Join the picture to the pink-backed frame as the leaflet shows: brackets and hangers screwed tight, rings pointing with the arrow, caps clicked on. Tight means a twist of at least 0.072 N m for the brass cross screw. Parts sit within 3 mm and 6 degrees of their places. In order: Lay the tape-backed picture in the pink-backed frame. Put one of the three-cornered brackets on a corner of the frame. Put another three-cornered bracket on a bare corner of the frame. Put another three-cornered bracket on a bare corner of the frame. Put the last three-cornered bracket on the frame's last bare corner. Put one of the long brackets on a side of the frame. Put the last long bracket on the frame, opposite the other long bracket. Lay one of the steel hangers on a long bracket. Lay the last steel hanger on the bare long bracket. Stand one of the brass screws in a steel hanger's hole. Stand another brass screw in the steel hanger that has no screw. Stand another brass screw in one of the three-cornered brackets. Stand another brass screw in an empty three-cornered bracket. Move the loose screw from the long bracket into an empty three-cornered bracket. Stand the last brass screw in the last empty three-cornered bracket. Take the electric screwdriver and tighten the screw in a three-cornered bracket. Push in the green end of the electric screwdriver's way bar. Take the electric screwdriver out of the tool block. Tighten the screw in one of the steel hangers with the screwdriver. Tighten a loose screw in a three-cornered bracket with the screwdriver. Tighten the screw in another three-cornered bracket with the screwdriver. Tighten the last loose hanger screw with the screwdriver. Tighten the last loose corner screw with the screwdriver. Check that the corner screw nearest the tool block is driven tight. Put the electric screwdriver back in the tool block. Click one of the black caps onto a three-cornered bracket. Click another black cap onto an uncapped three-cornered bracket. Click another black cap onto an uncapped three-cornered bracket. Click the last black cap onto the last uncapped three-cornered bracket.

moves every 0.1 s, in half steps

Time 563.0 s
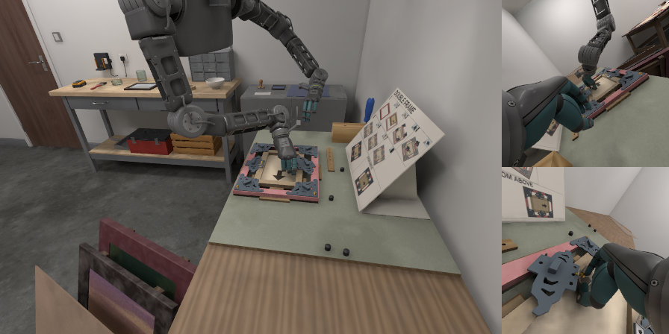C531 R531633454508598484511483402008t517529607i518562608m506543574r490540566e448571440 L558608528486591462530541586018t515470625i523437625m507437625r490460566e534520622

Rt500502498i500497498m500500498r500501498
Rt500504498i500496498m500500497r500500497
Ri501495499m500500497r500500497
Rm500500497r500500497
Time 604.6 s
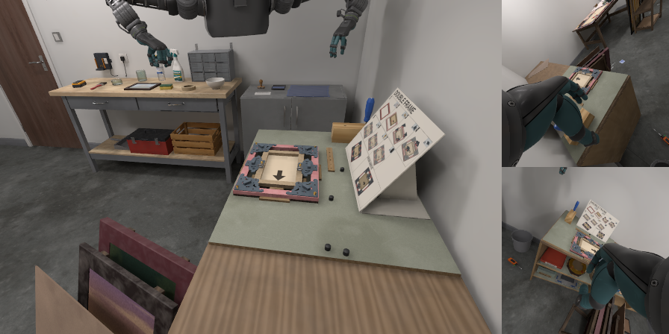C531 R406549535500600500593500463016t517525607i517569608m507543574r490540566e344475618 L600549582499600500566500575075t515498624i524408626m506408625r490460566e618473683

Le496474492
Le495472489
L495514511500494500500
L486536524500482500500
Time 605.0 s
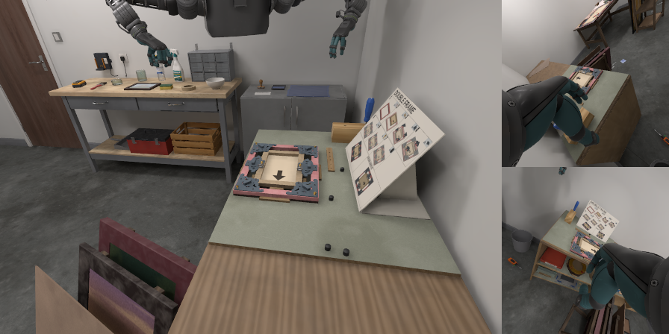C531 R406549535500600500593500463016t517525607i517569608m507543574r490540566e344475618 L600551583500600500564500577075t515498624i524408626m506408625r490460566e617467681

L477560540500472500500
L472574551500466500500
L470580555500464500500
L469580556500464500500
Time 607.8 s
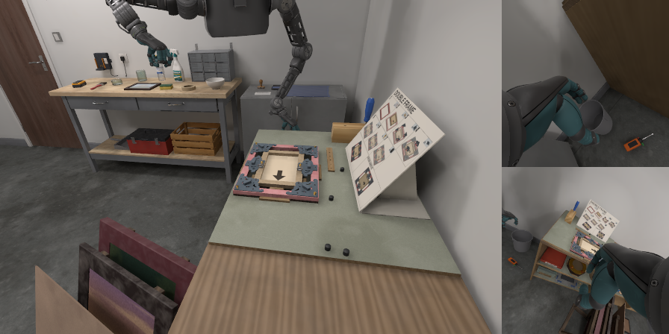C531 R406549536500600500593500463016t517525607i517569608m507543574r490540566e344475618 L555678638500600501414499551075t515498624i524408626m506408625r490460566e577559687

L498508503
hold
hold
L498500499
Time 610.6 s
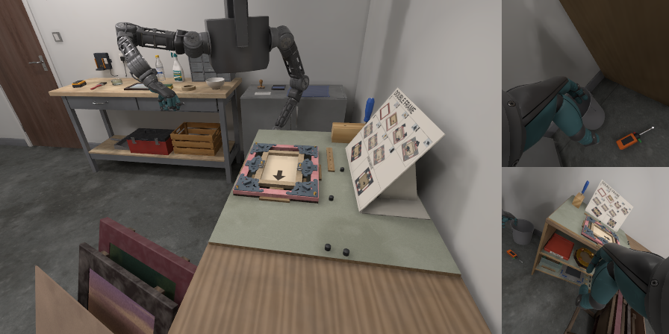C531 R406597535500600500593500463016t517525607i517569608m507543574r490540566e344521618 L555727638500600501414499551075t515498624i524408626m506408625r490460566e575606686

R500540500e500542500 L500540500e502542501
R500544500e500544500 L500544500e498544499
R500544500e500544500 L500544500e498544499
R500542500e500542500 L500542500e500542500
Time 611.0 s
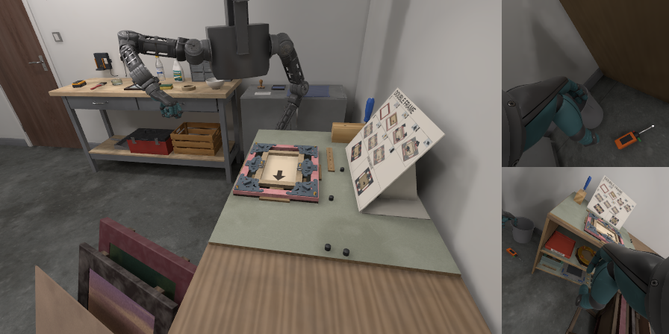C531 R406606535500600500593500463016t517525607i517569608m507543574r490540566e344530618 L555735638500600501414499551075t515498624i524408626m506408625r490460566e575615686

R500540500e500540500 L500540500e502542501
R500544500e500542500 L500544500e500544500
R500544500e500544500 L500544500e500544500
R500544500e500544500 L500544500e500544500
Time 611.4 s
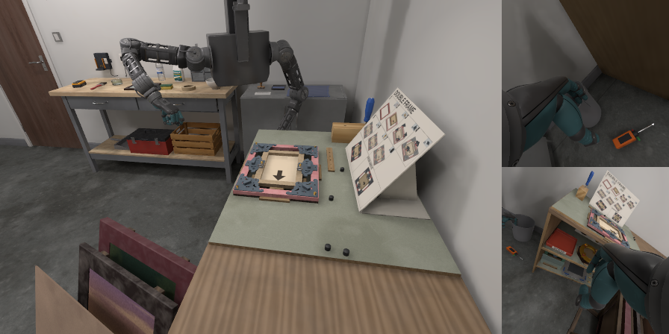C531 R406615535500600500593500463016t517525607i517569608m507543574r490540566e344539618 L555744638500600501414499551075t515498624i524408626m506408625r490460566e575624686

R500544500e500544500 L500544500e500544500
R500544500e500544500 L500544500e500544500
R500542500e500544500 L500542500e500544500
R500542500e500544500 L500542500e500542500
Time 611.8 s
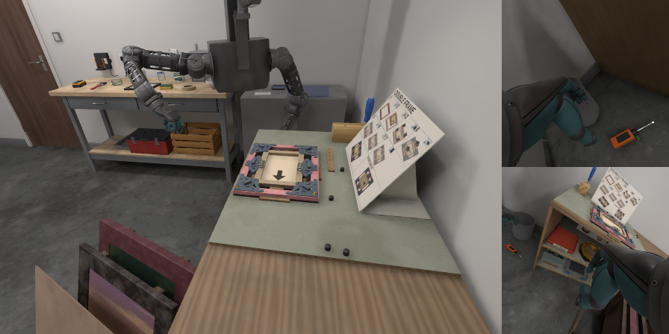C531 R406624535500600500593500463016t517525607i517569608m507543574r490540566e344548618 L555753638500600501414499551075t515498624i524408626m506408625r490460566e575633686

R500542500e500542500 L500542500e500542500
R500542500e500542500 L500542500e500542500
R500542500e500542500 L500542500e500542500
R500542500e500542500 L500540500e500542500
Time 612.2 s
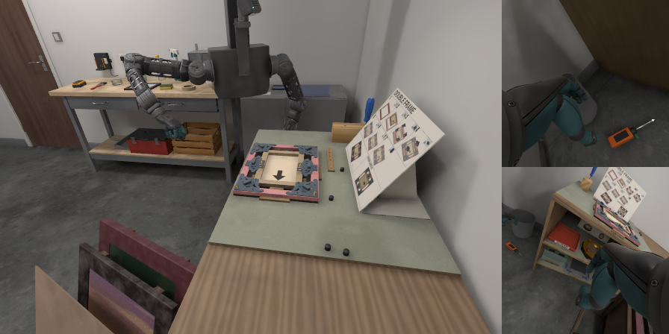C531 R406633535500600500593500463016t517525607i517569608m507543574r490540566e344557618 L555762638500600501414499551075t515498624i524408626m506408625r490460566e575641686

R500542500e500542500 L500540500e500542500
R500542500e500542500 L500542500e500542500
R500542500e500542500 L500542500e500542500
R500538500e501540503 L500538500e502542501
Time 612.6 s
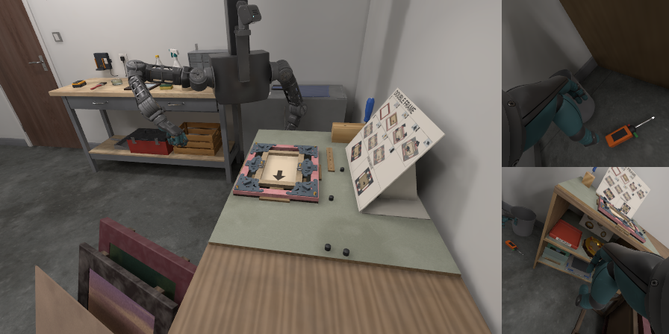C531 R406641535500600500593500463016t517525607i517569608m507543574r490540566e344565618 L555771638500600501414499551075t515498624i524408626m506408625r490460566e575650686

R500532500e501540503 L500532500e507538504
R500526500e499534504 L500526500e507532504
R500518500e501524503 L500520500e503522502
R500512500e500512500 L500512500e500512500
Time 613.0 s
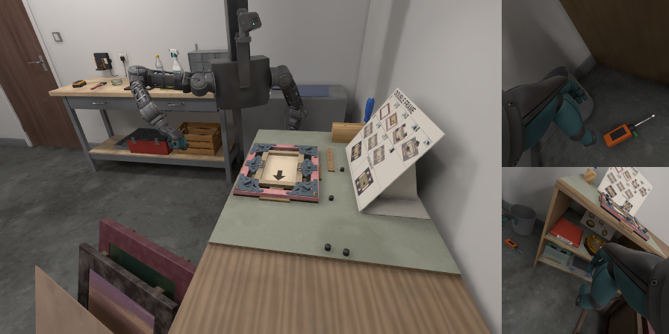C531 R406646536500600500593500463016t517525607i517569608m507543574r490540566e344572618 L555776638500600501414499551075t515498624i524408626m506408625r490460566e576657687

hold
R500502500
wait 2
R500502500 L498502499
R500508500e500508500 L498510499e498510499
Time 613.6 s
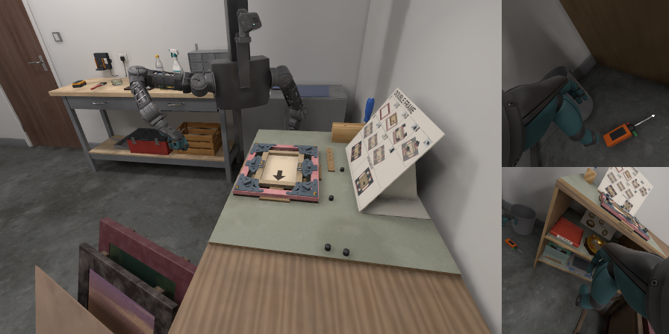C531 R406647535500600500593500463016t517525607i517569608m507543574r490540566e344573618 L555776638500600501414499551075t515498624i524408626m506408625r490460566e576657687

R500522500e500522500 L500522500e500522500
R500536500e500536500 L500534500e500536500
R500546500e500542500 L502544501e498544499
R500554500e499546497 L500556500e493550496
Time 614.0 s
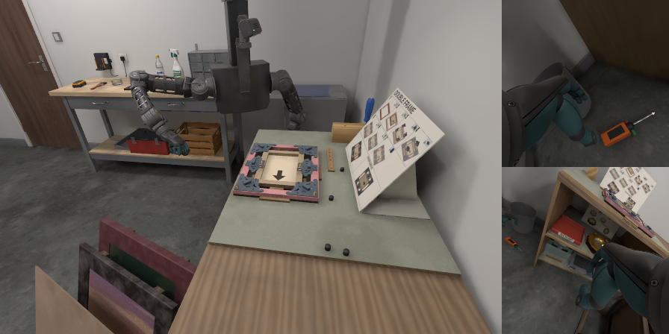C531 R406655536500600500593500463016t517525607i517569608m507543574r490540566e344579618 L555784638500600501414499551075t515498624i524408626m506408625r490460566e576664687

R500554500e499546497 L500556500e493550496
R500548500e500546500 L498548499e497546498
R500544500e500544500 L500542500e500542500
R500542500e500542500 L502542501e500542500
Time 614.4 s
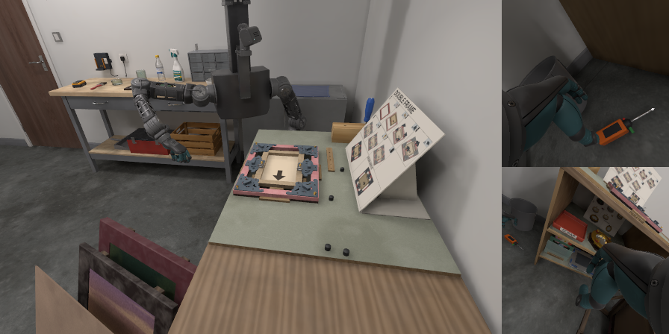C531 R406665536500600500593500463016t517525607i517569608m507543574r490540566e344588618 L555794638500600501414499551075t515498624i524408626m506408625r490460566e575673686

R500542500e500542500 L502542501e500542500
R500542500e500542500 L500542500e500542500
R500542500e500542500 L500540500e502542501
R500542500e500542500 L500542500e502542501
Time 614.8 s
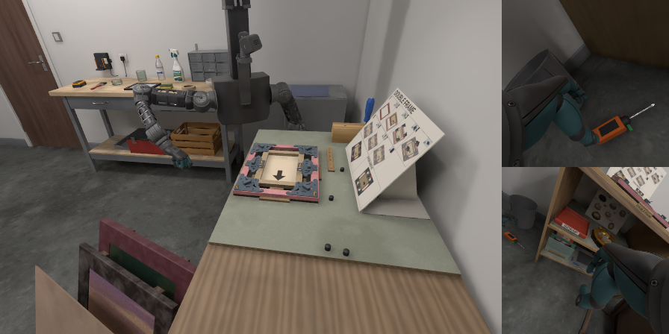C531 R406674535500600500593500463016t517525607i517569608m507543574r490540566e344597618 L555803638500600501414499551075t515498624i524408626m506408625r490460566e575682686

R500542500e500542500 L502542501e500544500
R500542500e500542500 L500542500e500542500
R500538500e499542502 L500538500e502540501
R500530500e499540504 L500530500e507536504
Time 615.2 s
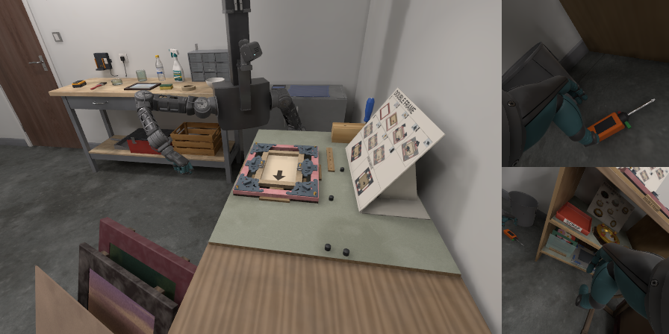C531 R406682535500600500593500463016t517525607i517569608m507543574r490540566e344606618 L555811638500600501414499551075t515498624i524408626m506408625r490460566e575691686

R500516500e501526503 L500518500e507524504
L500506500
hold
hold
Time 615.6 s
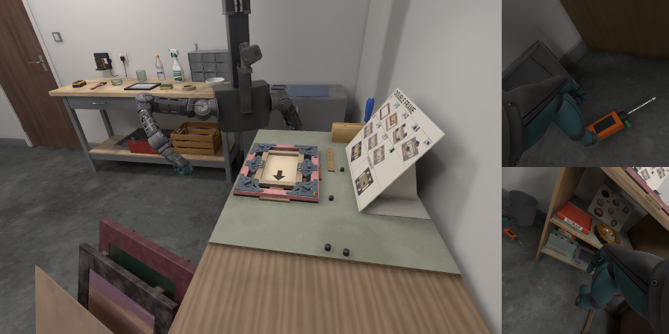C531 R406683535500600500593500463016t517525607i517569608m507543574r490540566e344609618 L555812638500600501414499551075t515498624i524408626m506408625r490460566e576694687

hold
R500502500 L500504500t500498500m500501500
L502518501t500495501
L502534501t501490501i500503500m500504500r500500499
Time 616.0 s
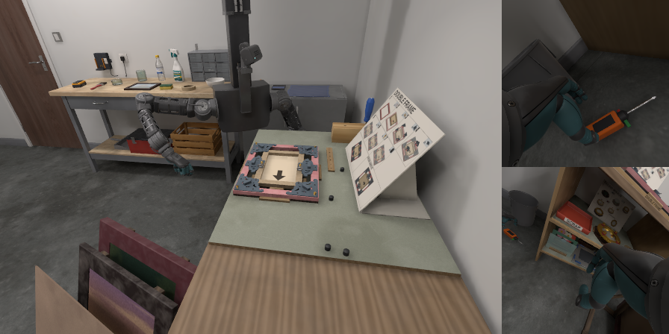C531 R406683536500600500593500463016t517525607i517569608m507543574r490540566e344609618 L555815638500600501414499551071t515495625i524409626m506409625r490460566e575694687

L501550498t500496500i500501500m500501500r500500501
L501560498500498500500t500493500i500503500m500504500r500500499
L503564499t500505500i500501500m500499500r500500501
L503562499m500499500
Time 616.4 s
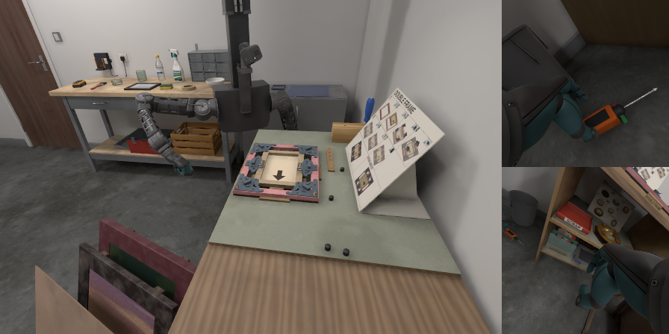C531 R406683535500600500593500463016t517525607i517569608m507543574r490540566e344609618 L555827638500600501414499550065t515492625i524411626m506411625r490460566e567700681

L503554499m500499500
L503548499
L502540501
L500530500
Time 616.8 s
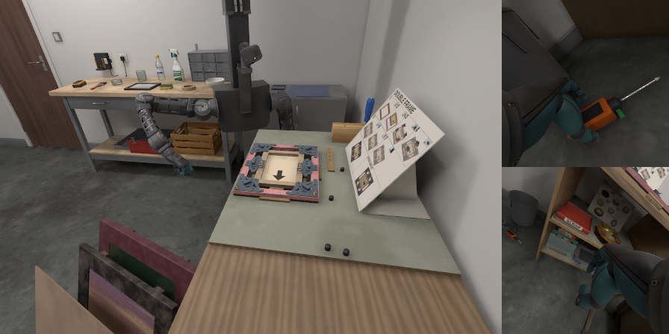C531 R406683535500600500593500463016t517525607i517569608m507543574r490540566e344609618 L556837638500600501414499550069t515495625i524411626m506411625r490460566e558704672

L500516500
L500506500
hold
hold
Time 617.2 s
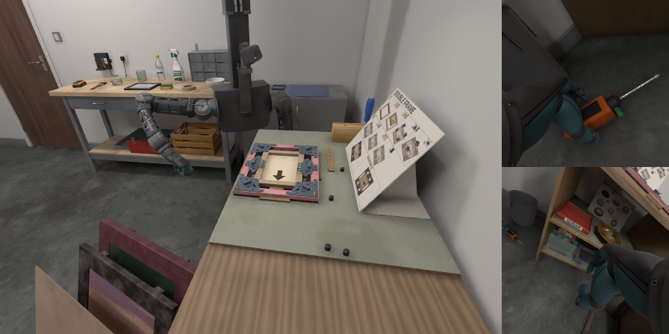C531 R406683536500600500593500463016t517525607i517569608m507543574r490540566e344609618 L556838638500600501414499550069t515495625i524411626m506411625r490460566e556705670

hold
L500504500
L500506500
L500508500
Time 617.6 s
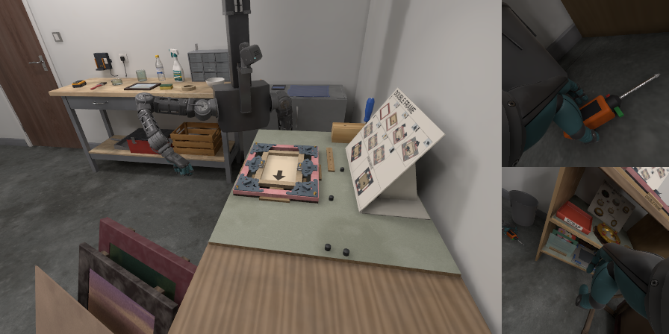C531 R406683535500600500593500463016t517525607i517569608m507543574r490540566e344609618 L556839638500600501414499550069t515495625i524411626m506411625r490460566e555705669

L500508500
L500510500
L500510500
L500510500
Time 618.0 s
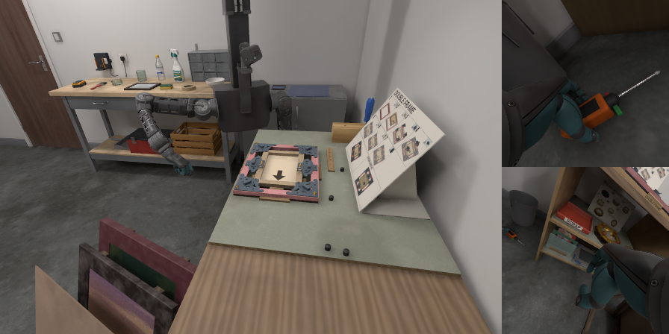C531 R406683535500600500593500463016t517525607i517569608m507543574r490540566e344609618 L556841638500600501413499550069t515495625i524411626m506411625r490460566e552706666

L500510500
L500508500
L500506500
L502504501
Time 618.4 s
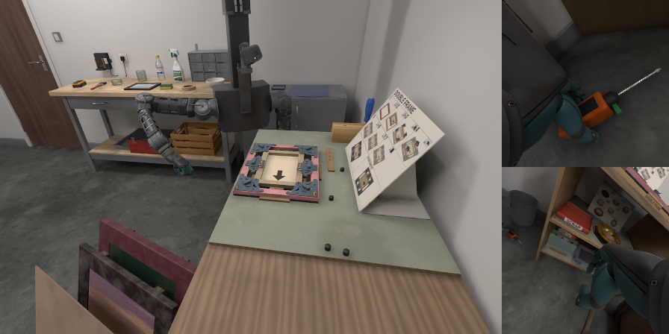C531 R406683535500600500593500463016t517525607i517569608m507543574r490540566e344609618 L556842638500600501413499550069t515495625i524411626m506411625r490460566e549707663

L500502500
hold
hold
Lt500497500i500504500m500505500
hold
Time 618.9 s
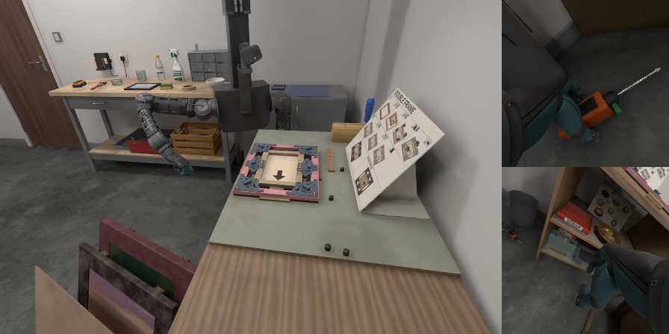C531 R406683535500600500593500463016t517525607i517569608m507543574r490540566e344609618 L556843638500600501413499550066t515494625i524413626m506413625r490460566e548707662

Li500504500m500505500
Lt500497500i500504500m500505500
Li500504500m500505500
Lt500497500i500504500m500505500
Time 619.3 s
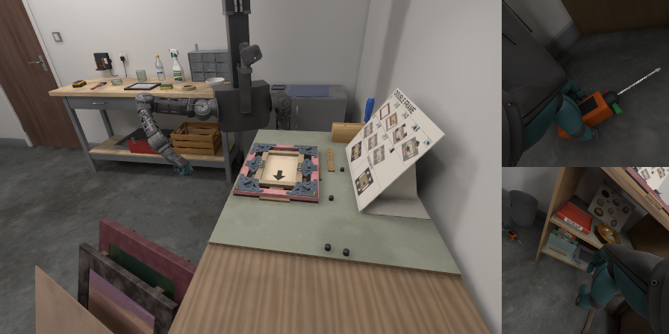C531 R406683535500600500593500463016t517525607i517569608m507543574r490540566e344609618 L556843638500600501413499550057t515491625i524418626m506420625r490460566e548707662

Lt500497500i500505500m500505500
Lt500497500i500505500m500505500
Lt500497500i500505500m500505500
Lt500496500i500506500m500505500
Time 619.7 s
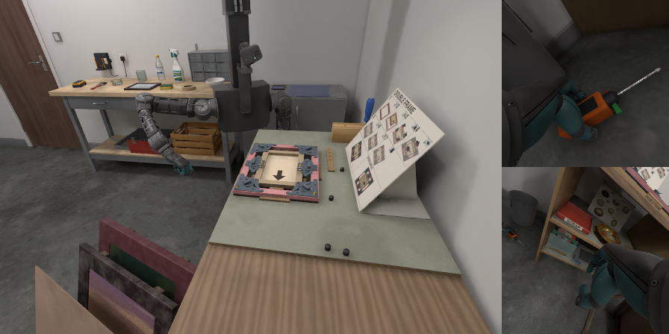C531 R406683535500600500593500463016t517525607i517569608m507543574r490540566e344609618 L556843638500600501413499550047t515487625i524424626m506426625r490460566e548707662

Li500506500m500505500
Lt500496500i500506500m500502500
Lt500495500i500501500m500500499
Lt500494500m500499500
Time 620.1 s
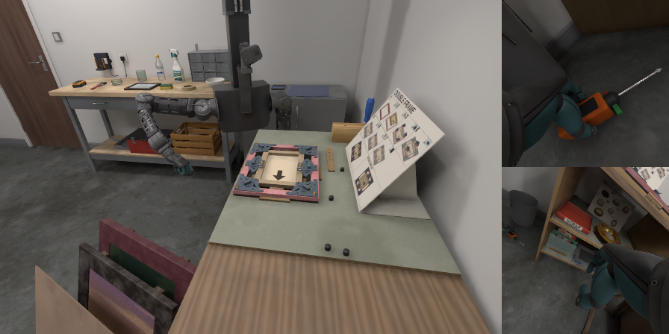C531 R406683535500600500593500463016t517525607i517569608m507543574r490540566e344609618 L556843638500600501413500550040t515483625i524428626m506428625r490460566e548707662

Lt500494499i500505499m500503499
Lt501483496i499513497m500511497r500500498
Lt502472492i498520495m499517495r500500497
Lt503467490i497520494m499517494r500500497
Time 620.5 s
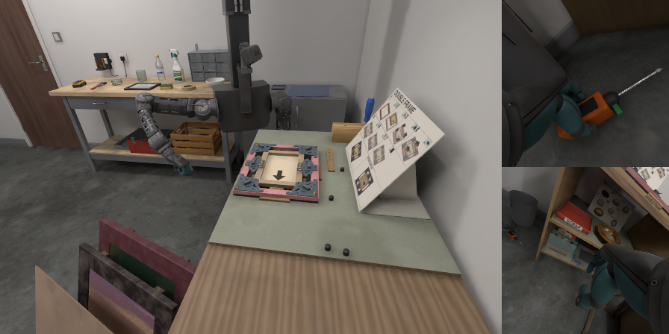C531 R406683535500600500593500463016t517525607i517569608m507543574r490540566e344609618 L556843638500600501413499550036t515481624i524430626m506430625r490460564e548707662

Lt503465489i497520494m499517494r500500497
Lr500500497
Lr500500497
Lr500500497
